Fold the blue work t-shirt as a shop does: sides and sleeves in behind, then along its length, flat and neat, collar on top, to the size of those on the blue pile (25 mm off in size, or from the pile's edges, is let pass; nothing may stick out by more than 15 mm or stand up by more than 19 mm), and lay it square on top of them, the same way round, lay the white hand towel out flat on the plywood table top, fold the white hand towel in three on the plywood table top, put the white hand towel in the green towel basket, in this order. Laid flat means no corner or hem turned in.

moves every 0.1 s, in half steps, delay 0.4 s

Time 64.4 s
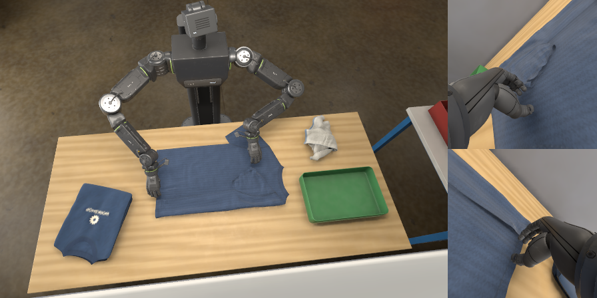C564 R424818349501600494509494401031t513518604i518561605m504561605r490561602l477562592e376741426 L545818392501600495479505598030t513482604i518439605m503440606r490439602l477437592e599764466

R499492506
hold
hold
hold
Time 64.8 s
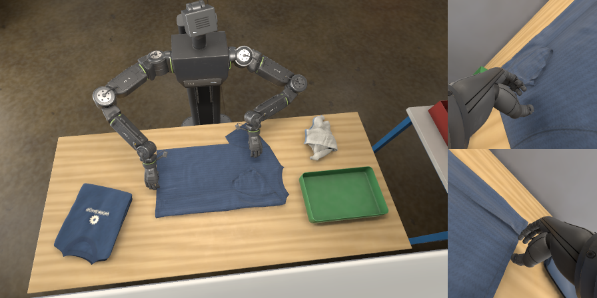C564 R423810355500600499509499400031t513518604i518561605m504561605r490561602l477562592e372737430 L544810397500600500482500598030t513482604i518439605m503440606r490439602l477437592e600760467

L499498502
R501490503 L499490502e500490496
R501476503e504478497 L499478502e500476496
R501460503e504460497 L501460503e499460497
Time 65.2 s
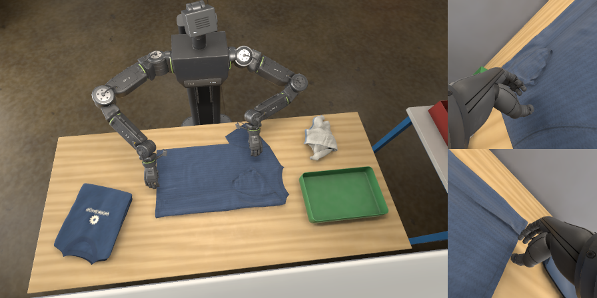C564 R423809356500600500509500400031t513518604i518561605m504561605r490561602l477562592e372736430 L544809397500600500482500598030t513482604i518439605m503440606r490439602l477437592e601760467

R499444502e501446498 L501444503e499448497
R499434502e500442500 L501434503e499444497
R499438502e500444500 L499436502e499446497
R499440502e501444498 L499440502e499446497
R499444502e501446498 L499444502e499448497
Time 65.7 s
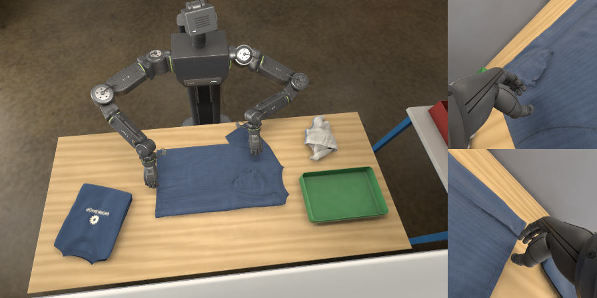C564 R424805356500600500509500400031t513518604i518561605m504561605r490561602l477562592e372731430 L544805397500600500482500598030t513482604i518439605m503440606r490439602l477437592e601754467

R501448503e501450498 L499448502e499450497
R501450503e502452496 L499450502e499452497
R501452503e502452496 L499452502e499454497
R499454502e504454497 L499454502e498456499
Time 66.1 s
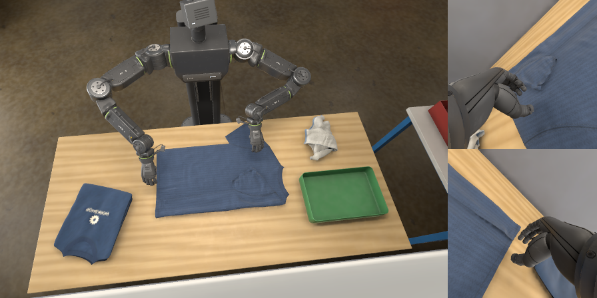C564 R423793355500600500509500400031t513518604i518561605m504561605r490561602l477562592e372721430 L544793397500600500482500598030t513482604i518439605m503440606r490439602l477437592e601745467

R499456502e504454497 L499456502e498454499
R499462502e505456496 L501462503e498454499
R501474503 L501476503
R501488503
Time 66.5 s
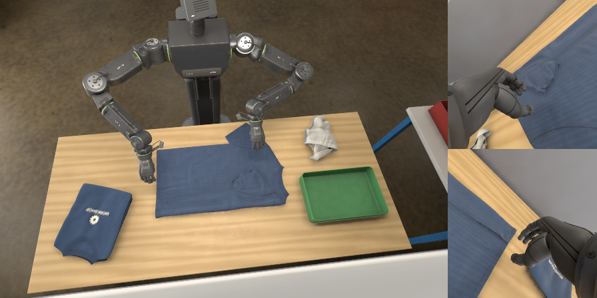C564 R423786356500600500509500400031t513518604i518561605m504561605r490561602l477562592e372713430 L544786397500600500482500598030t513482604i518439605m503440606r490439602l477437592e601737467

hold
hold
R498516526 L499516524500504500500
R494534549 L497534548500508500500
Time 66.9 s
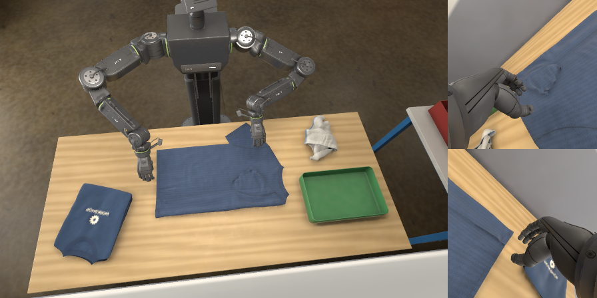C564 R423781356500600500509500400031t513518604i518561605m504561605r490561602l477562592e372708430 L544781397500600500482500598030t513482604i518439605m503440606r490439602l477437592e601731467

R492550566 L496550568500510500500
R494554571 L496554575500510500500
R493556573 L496556575500510500500
R494556571 L496556572500512500500
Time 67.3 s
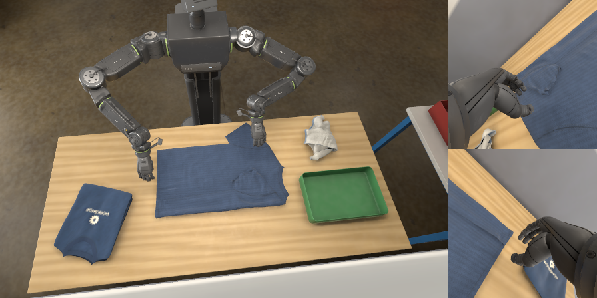C564 R423782357500600500509500400031t513518604i518561605m504561605r490561602l477562592e371709431 L544782399500600500483500599030t513482604i518439605m503440606r490439602l477437592e601731469

R492556570e482526525 L496556572500512500500
R494556571e483520523 L495556574500512500500
R491556572 L496556575500510500500
R494556571 L496556575500510500500
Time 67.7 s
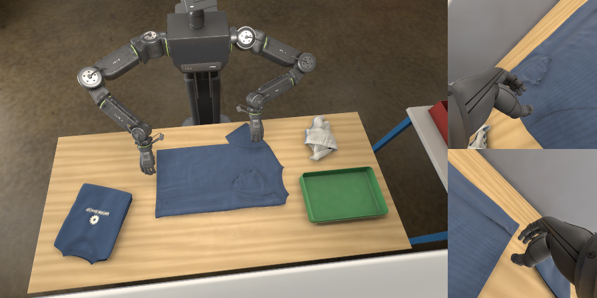C564 R422793370500600500509500400031t513518604i518561605m504561605r490561602l477562592e367714436 L544793412500600500490500599030t513482604i518439605m503440606r490439602l477437592e604732477

R493556573 L497556573502510501500
R494556571 L496556572502512501500
R494556571 L496556572500512500500
R492556570 L497556573500512500500
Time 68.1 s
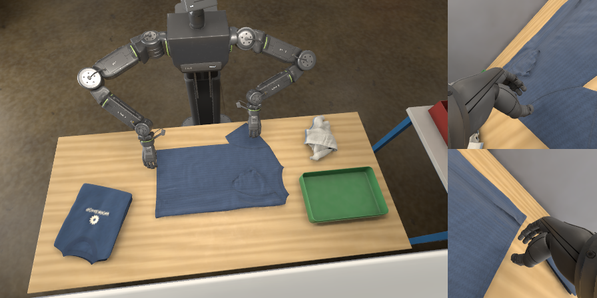C564 R421802382500600500509500400031t513518604i518561605m504561605r490561602l477562592e364718440 L543802424500600499496501600030t513482604i518439605m503440606r490439602l477437592e605732483

R492556570 L497556573500512500500
R493552569 L497552571500510500500
R496538550 L498538551
L497520528500504500500
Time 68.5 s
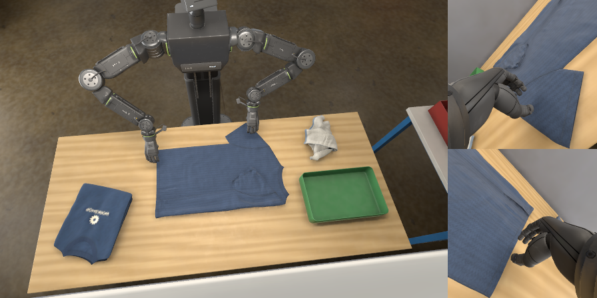C564 R420811392500600500509500400031t513518604i518561605m504561605r490561602l477562592e362724444 L543811434500600500502500600030t513482604i518439605m503440606r490439602l477437592e605733488

L500506509
hold
hold
hold
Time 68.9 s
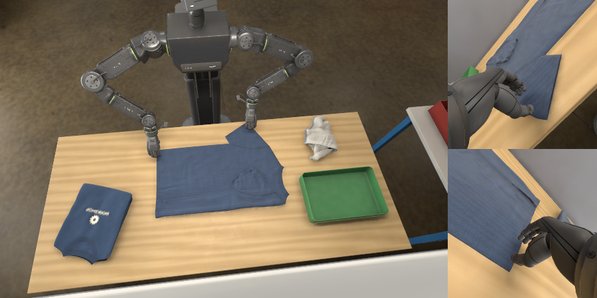C564 R419819402500600500509500400031t513518604i518561605m504561605r490561602l477562592e362727447 L542819445500600499507501600030t513482604i518439605m503440606r490439602l477437592e604735491

hold
R499508502 L499508502
R499518502498498499500e507506490 L498518504
R499526502 L500526504497500501500
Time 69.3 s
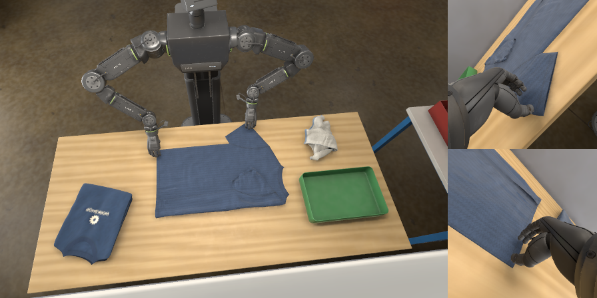C564 R419819403500600500509500400031t513518604i518561605m504561605r490561602l477562592e362728447 L542819445500600500508500600030t513482604i518439605m503440606r490439602l477437592e604735491

R499528502 L500528504
R498524504498500499500 L501524503
R498520504 L499520502
R499516502 L499516502
R499514502 L499514502
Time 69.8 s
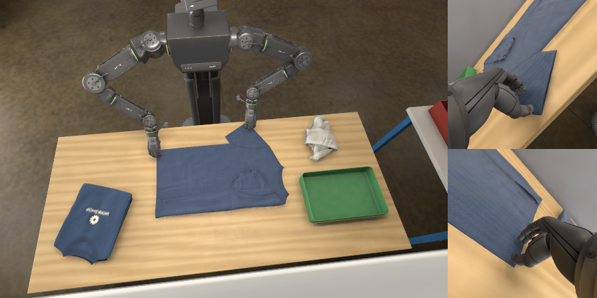C564 R419822403500600499510499401031t513518604i518561605m504561605r490561602l477562592e363729445 L542822445500600499508501600030t513482604i518439605m503440606r490439602l477437592e604737491

Le498504492
hold
Rm499499501
Lm501499500
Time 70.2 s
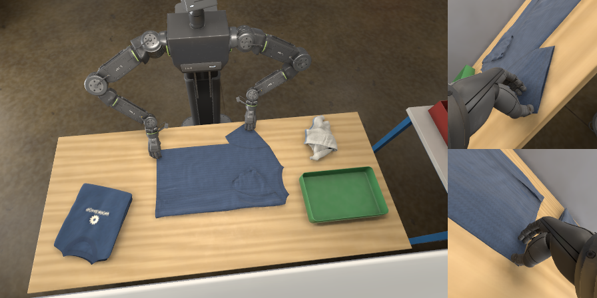C564 R419826403501600499510499400031t513518604i518561605m504561605r490561602l477562592e364731445 L542826445500600499508501600030t513482604i518439605m503440606r490439602l477437592e603739491

hold
hold
R500502500t500505500i500495500m500495500r500495500l500495500 L500502500t500496500i500505500m500505500r500505500l500504500
R499502497 L499502497
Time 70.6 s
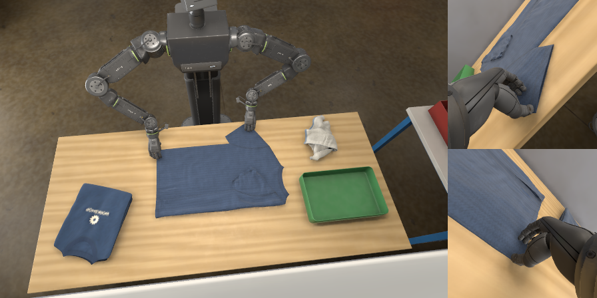C564 R419826403501600498510498400030t513518604i518561605m503561605r490561602l477562592e364731445 L542826445500600498508502600030t513482604i518439605m503440605r490439602l477437592e603739490

R500502496t500505500i500495500m500495500r500495500l500495500 L500502496t500496500i500505500m500505500r500505500l500504500
R501502494t500504500i500494500m500495500r500495500l500495500 L499502493t500496500i500505500m500505500r500505500l500505500
R501502494t500504500m500495500r500495500l500495500 Li500505500m500505500r500505500l500505500
R500502496t500504500i500494500m500495500r500495500l500495500 L498502495t500496500i500505500m500505500r500505500l500506500
R500502496t500504500i500494500m500495500r500495500l500495500 L500502496t500496500i500506500m500505500r500505500l500506500
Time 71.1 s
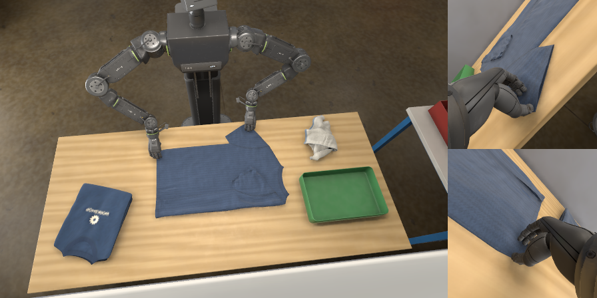C564 R419826402501600498510498400021t513522604i518556605m503556605r490557602l477558592e364731445 L542827445500600498508502600023t513479604i518443605m504444605r490443602l477441592e603739489

R500502496t500505500i500494500m500495500r500495500l500495500 L500502496t500496500i500506500m500505500r500505500l500506500
R500502496t500505500i500494500m500495500r500495500l500495500 L500502496t500496500i500506500m500505500r500505500l500506500
R500502496t500505500i500493500m500495500r500495500l500494500 L498502495t500496500i500507500m500505500r500505500l500506500
Rt500506500i500493499m500495500r500495500l500494500 Lt500495500i500507499m500505500r500506500l500506500
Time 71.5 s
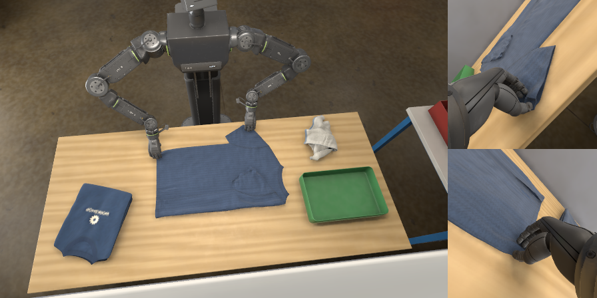C564 R419826401501600498510498400013t513525605i518551606m503551605r490551602l477552592e364731444 L542826444500600498508502600015t513476604i518448606m504449605r490449602l477447592e603740489

Rt500506500i500493498m500495500r500495500l500494500 Lt500495500i500507498m500506500r500506500l501506500
Rt500505499m500494500r500495500l501495500 Lt500495500i500506498m500506500r500506500
Rt500503498m500494499r500495500 Lt500493500m500505500l501503499
Rt501520493i498490496m501495497
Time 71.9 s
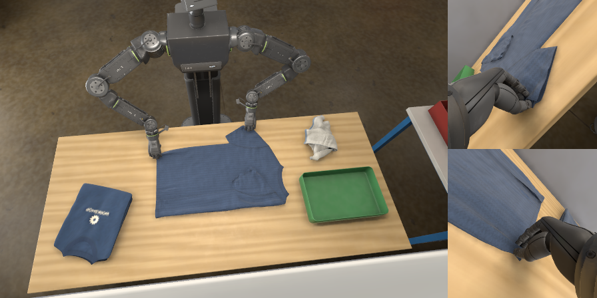C564 R419826400501600498510498400003t513529605i518544606m503546605r489545602l476546592e365731444 L542826443500600498508502600005t513472605i518455606m504454606r489455602l476455592e602740488

Rt503535484i497483492m501492495 Lt501482493i498508497m500505497
Rt506544474i497478487m501490493 Lt504467483i497516492m501510494
Ri497477487 Lt506458474i497523488m502514492
Lm502513493
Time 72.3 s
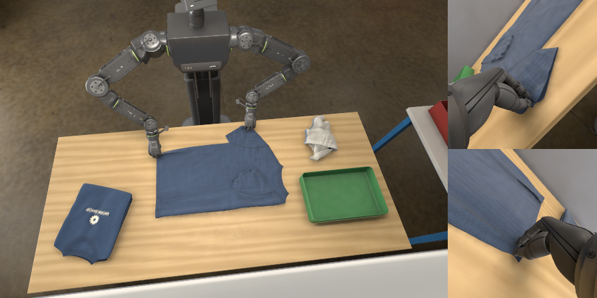C564 R419826400501600498510498400001t513528606i518542605m503541606r489539603l477540592e365731443 L542826442500600499508501600000t513471606i518458605m503459606r489461603l477460592e602740488

hold
hold
Li497523487
hold
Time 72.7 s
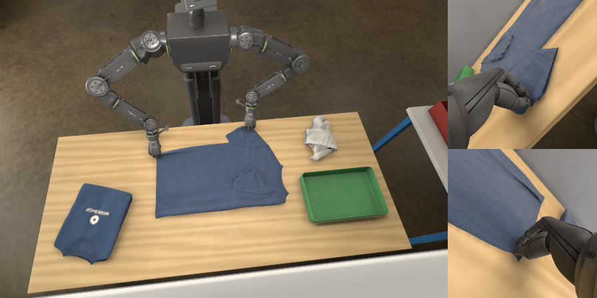C564 R419826400501600499510498400000t513531605i518542606m505543606r489538602l477540592e365731443 L542826442500600499508501600000t512469605i518458605m503461606r489462603l477460591e602740488

R501500498 L503494495
R501494494502500501500t505541475 L505478482500498500500
R501490489504500500500 L506462467500496500500
R502486488506500501500 L508452459500494500500
R502484488506500501500 L508448455
R502482488 L507446456500496500500
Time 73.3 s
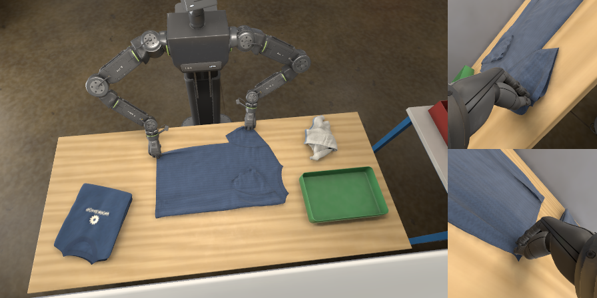C564 R419826399501600499510499400000t513532605i518542606m505544606r489538602l477540592e365731443 L542825441500600499508501600000t512468605i518458606m503461606r489462603l477460591e603739488

R500482487504500500500 L509446457500496500500
R500482487506500501500 L509446457500494500500
R500482487506500501500 L509448457
R503482486506500501500 L507448456500496500500
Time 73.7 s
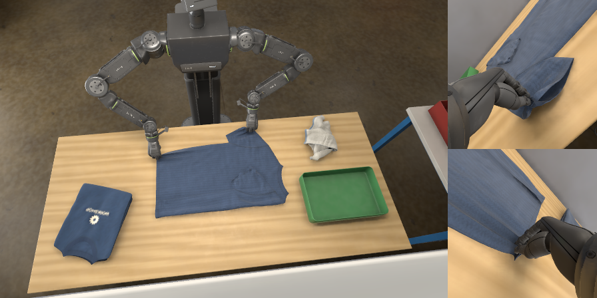C564 R419823397500600502510502401000t513533605i519543606m505543605r489538602l477540592e365729442 L544816433500600499505501600000t512468605i518458606m503461606r489462603l477460591e604736487

R500484487504500500500 L510448456501496498500
R500484487504500500500 L510446456501494498500
R501486489504500500500 L506454463
R501490494 L503470477
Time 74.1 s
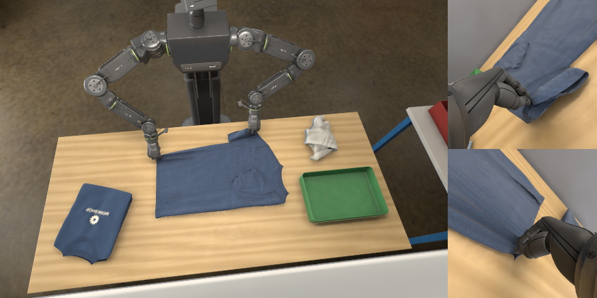C564 R420821394499600506510506401000t513533605i519543606m505543605r489538602l477540592e365727441 L545807425500600499502501600000t512468605i518458606m503461606r489462603l477460591e605732485

L500486491
hold
hold
hold
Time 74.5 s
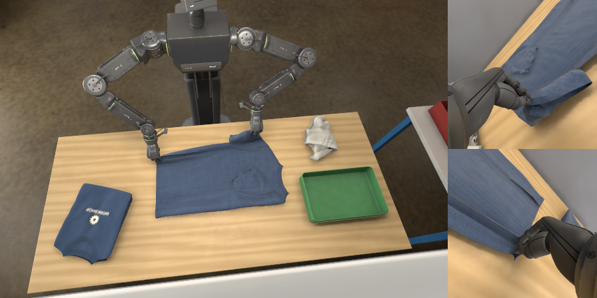C564 R420819392499600508510508401000t513533605i519543606m505543605r489538602l477540592e366725440 L546801420501600500500500600000t512468605i518458606m503461606r489462603l477460591e605730483

hold
hold
hold
L500500500
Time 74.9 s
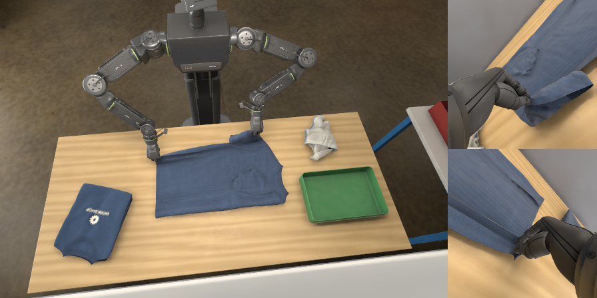C564 R420819392499600509510509401000t513533605i519543606m505543605r489538602l477540592e366725439 L546800419501600500500500600000t512468605i518458606m503461606r489462603l477460591e605730483

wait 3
R500496496502500501500 L503488486502498501500
R500494491504500500500 L504478471502496501500
R501492485506500501500 L506468458504496502500
R501492485507500499500 L506466454502494501500
R502490483506500501500e507496490 L506464454503496499500e495494470
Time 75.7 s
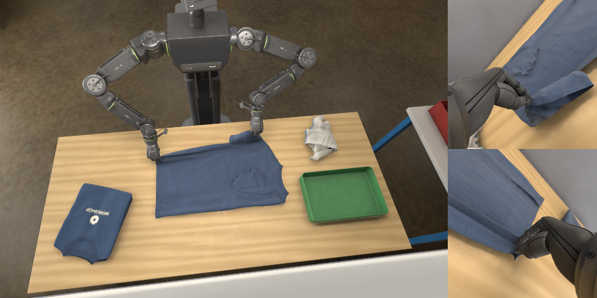C564 R420818392499600509510509401000t513533605i519543606m505543605r489538602l477540592e366725439 L547800418500600500499500600000t512468605i518458606m503461606r489462603l477460591e605730483

R501490485506500501500 L506464454503494499500e495494468
R501490485506500501500 L506462454
R501490485506500501500 L506464454502496501500
R501490485506500501500 L506464454502496501500
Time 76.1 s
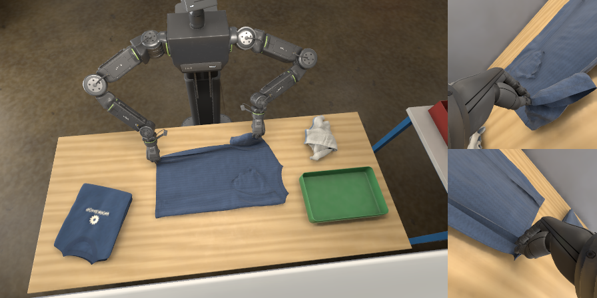C564 R420817389499599513510513401000t513533605i519543606m505543605r489538602l477540592e367723437 L548794410500600502496498600000t512468605i518458606m503461606r489462603l477460591e605730479

R501490485506500501500 L506464454502494501500
R501492485506500501500 L506464454503494499500
R501492485506500501500 L506468454503494499500
R501496485507500499500 L505488453
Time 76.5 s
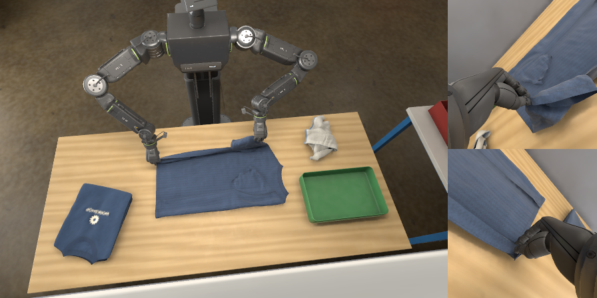C564 R420816386498599517510517402000t513533605i519543606m505543605r489538602l477540592e368722436 L549788402500600504493496600000t512468605i518457606m503461606r489462603l477460591e604729474

R501502485507500499500 L506514451503498499500
R503506486506500501500 L505532448504500500500
R501508485506500501500 L505538448
R500508487506500501500 L505540448
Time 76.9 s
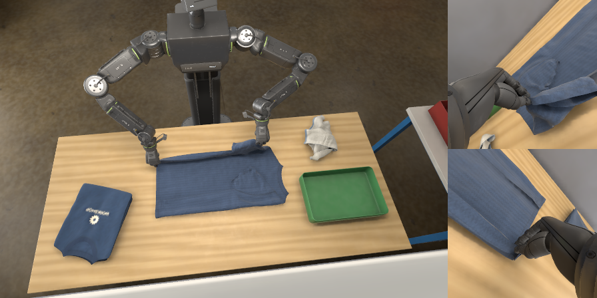C564 R420815384498598520510521403000t513534605i519543606m505543605r489538602l477540592e370721433 L550784395500600505491495599000t512468605i518457606m503461606r489462603l477460591e602729469

R500508487506500501500 L505540448502500501500
R500508487506500501500 L505542448504500500500e472518458
R503508486506500501500 L505540448e471516457
R503508486506500501500e516510488 L505540448503500499500
